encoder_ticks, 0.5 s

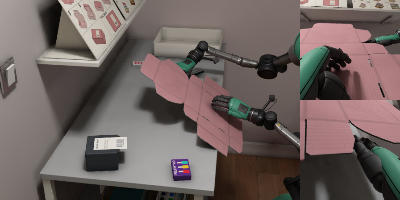R joints 43 42 -2 79 86 -69 -61, 638 -338 837, 36 21 -91, 56 74 39, 29, tips 56 104 74, 27 143 97, 4 154 102, -18 142 102, -39 120 88. L joints 18 11 -54 110 -59 -25 101, 463 -165 822, 50 -75 -44, -71 -6 -70, 85, tips 14 6 122, 21 -95 125, 4 -94 125, -12 -95 122, -27 -95 107. Torso joints 161. Base. Camera 809 1493 1706, -2 -89 -45, -100 3 -2
2532,2521,2020,2942,3022,1266,1349,29,56,104,74,27,143,97,4,154,102,-18,142,102,-39,120,88,2256,2173,1429,3296,1377,1769,3192,85,14,6,122,21,-95,125,4,-94,125,-12,-95,122,-27,-95,107,161,0,0,2048

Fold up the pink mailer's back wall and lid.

2530,2497,1984,2981,2982,1292,1393,29,55,103,74,26,143,97,4,153,102,-18,145,98,-40,123,85,2376,2202,1380,3333,1735,1581,3037,90,9,10,120,21,-95,125,4,-94,125,-13,-90,122,-28,-96,107,160,0,0,2048
